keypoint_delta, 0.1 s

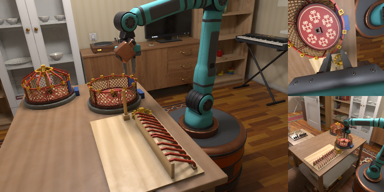R -86 306 993, -1 100 1, 93 0 36, 30. Base. Camera 489, -2 40 91, 100 6 0

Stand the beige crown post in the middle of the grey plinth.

R489501415500499499500500499 B500500500
